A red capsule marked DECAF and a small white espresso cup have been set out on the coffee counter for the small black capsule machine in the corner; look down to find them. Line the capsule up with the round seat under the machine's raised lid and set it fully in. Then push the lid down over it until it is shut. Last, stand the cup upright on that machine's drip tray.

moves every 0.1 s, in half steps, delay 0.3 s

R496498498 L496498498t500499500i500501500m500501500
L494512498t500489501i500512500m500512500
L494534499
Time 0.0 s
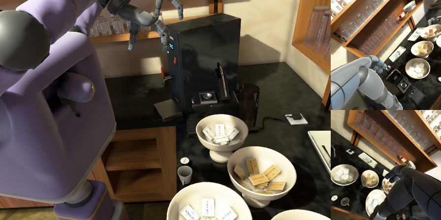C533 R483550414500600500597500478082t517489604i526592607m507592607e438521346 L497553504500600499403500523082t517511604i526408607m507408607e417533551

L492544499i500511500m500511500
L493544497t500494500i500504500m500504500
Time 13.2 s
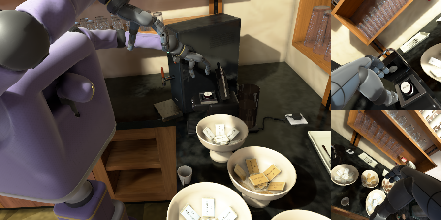C533 R482550414500600500597500478082t517489604i526592607m507592607e438521346 L528619510520598502402520493050t517493606i526427607m507427607e432580548

L561522496503496488500
L528534495
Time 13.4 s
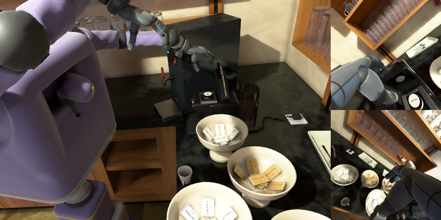C533 R483550413500600500597500478082t517489604i526592607m507592607e438521346 L535611509528596503405528490050t517493606i526427607m507427607e436583545

L504528495
L495512496
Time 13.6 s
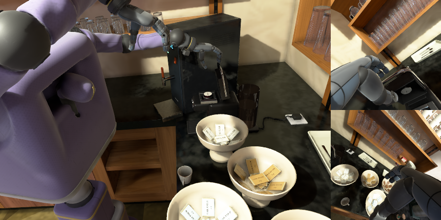C533 R483550414500600500597500478082t517489604i526592607m507592607e438521346 L544610509534594504407535488050t517493606i526427607m507427607e441587540

hold
hold
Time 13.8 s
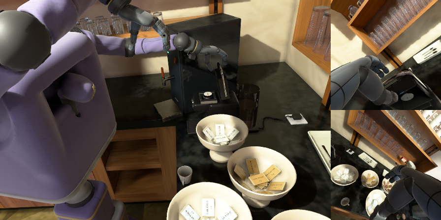C533 R483550414500600500597500478082t517489604i526592607m507592607e438521346 L548614508536593505408537487050t517493606i526427607m507427607e443591537

hold
L479498498
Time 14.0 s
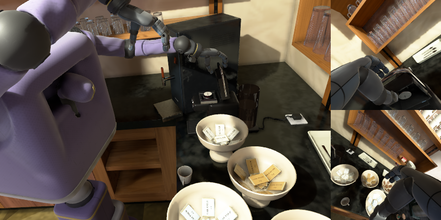C533 R483550414500600500597500478082t517489604i526592607m507592607e438521346 L548616508537593505408537487050t517493606i526427607m507427607e443592537

L458498497499500502500
L435500500499500506500
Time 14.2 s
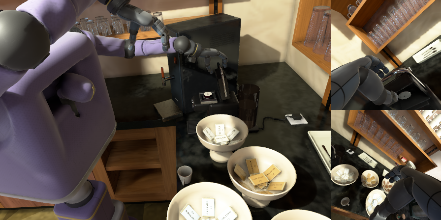C533 R483550414500600500597500478082t517489604i526592607m507592607e438521346 L548616508537593505408537487050t517493606i526427607m507427607e443592537

L419502500499500508500
L414512502499500508500e452454545
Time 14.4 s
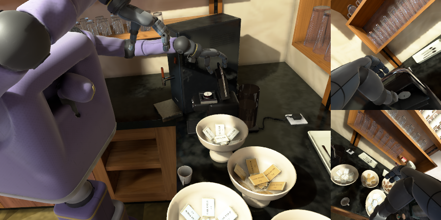C533 R483550414500600500597500478082t517489604i526592607m507592607e438521346 L547616508536593505408537487050t517493606i526427607m507427607e442591537

L415522500499500508500
L422532499499500508500
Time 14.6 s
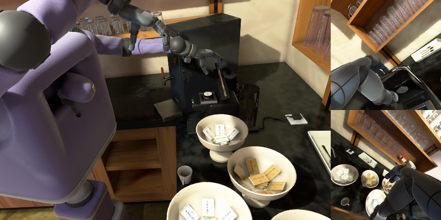C533 R483550414500600500597500478082t517489604i526592607m507592607e438521346 L540616508535594505407535487051t517493606i526427607m507427607e438589541

L428542499498500510500
L435552500498500510500
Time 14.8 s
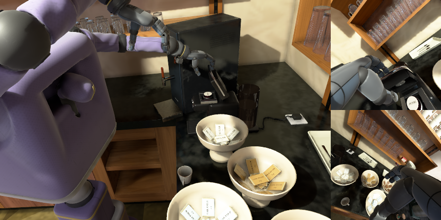C533 R483550414500600500597500478082t517489604i526592607m507592607e438521346 L531618508532595504406532487051t517493606i526427607m507427607e432584546

L439558500499500508500
L448562499499500506500
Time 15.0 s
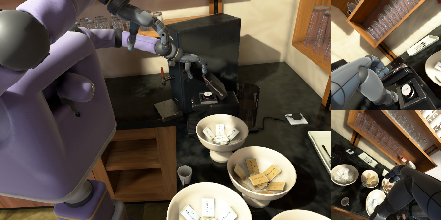C533 R482550414500600500597500478082t517489604i526592607m507592607e438521346 L523621508529596504405529487051t517493606i526427607m507427607e428579550

L459562500499500506500
L472552499
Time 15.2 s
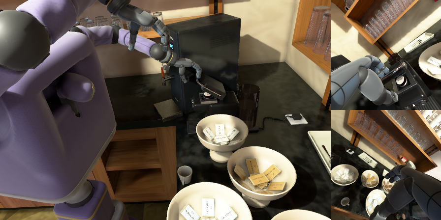C533 R483550414500600500597500478082t517489604i526592607m507592607e438521346 L516627508525597503404525487051t517493606i526427607m507427607e425575552

L483538499
L490528498
